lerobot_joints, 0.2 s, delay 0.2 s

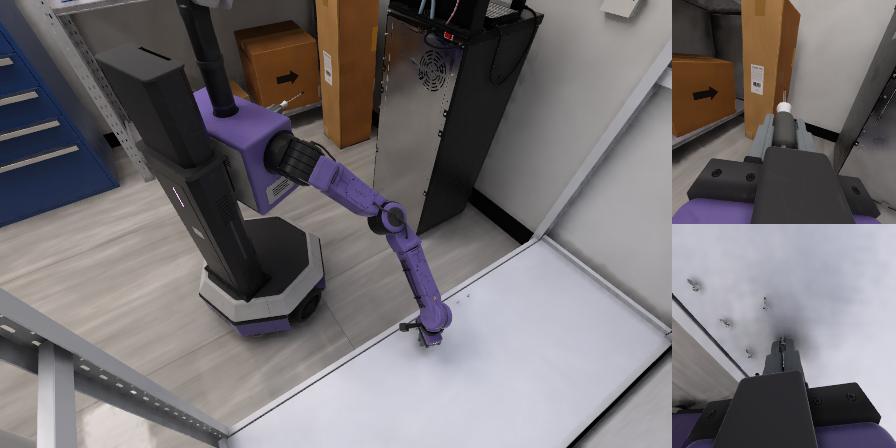R joints 39 45 -20 43 -98 56 92, 106 -693 172, 0 1 -100, -64 -77 -1, 7. L joints 24 83 110 132 -75 72 -82, 488 300 559, 100 0 0, 0 -100 -5, 29. Torso joints 366. Base. Camera -403 -727 1312, 51 41 -76, 60 -80 -3
{"right_j1.pos": 38.7, "right_j2.pos": 45.0, "right_j3.pos": -19.7, "right_j4.pos": 43.0, "right_j5.pos": -98.3, "right_j6.pos": 55.7, "right_j7.pos": 92.5, "right_grip.pos": 7, "left_j1.pos": 24.1, "left_j2.pos": 83.1, "left_j3.pos": 109.8, "left_j4.pos": 132.1, "left_j5.pos": -75.5, "left_j6.pos": 72.4, "left_j7.pos": -81.7, "left_grip.pos": 31, "t1.pos": 365.5, "forward.pos": 0.0, "left.pos": 0.0, "turn_left.pos": 0.0}

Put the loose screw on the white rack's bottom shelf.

{"right_j1.pos": 38.6, "right_j2.pos": 45.0, "right_j3.pos": -19.7, "right_j4.pos": 43.0, "right_j5.pos": -98.3, "right_j6.pos": 55.7, "right_j7.pos": 92.5, "right_grip.pos": 24, "left_j1.pos": 24.1, "left_j2.pos": 83.1, "left_j3.pos": 109.8, "left_j4.pos": 132.1, "left_j5.pos": -75.6, "left_j6.pos": 72.5, "left_j7.pos": -81.6, "left_grip.pos": 21, "t1.pos": 365.5, "forward.pos": 0.0, "left.pos": 0.0, "turn_left.pos": 0.0}
